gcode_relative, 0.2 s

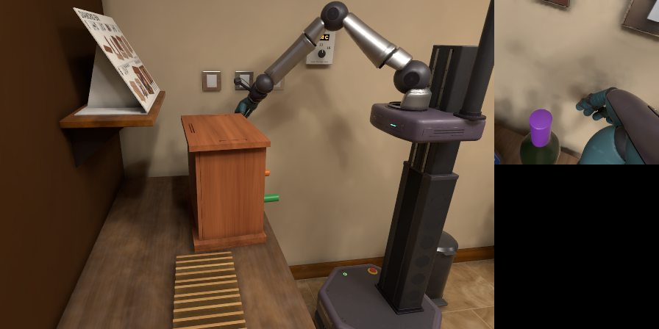R 621 -379 284, 41 0 -91, 0 -100 0, 96, tips 15 -9 124, 21 102 125, 4 102 125, -13 103 122, -28 100 105. Base. Camera 820 1027 631, -16 -92 -37, -99 17 2

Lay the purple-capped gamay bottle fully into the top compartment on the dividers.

G91 G1 X12.5 Y0.3 Z-26.2 A0.0 B0.0 C0.0 S95.5
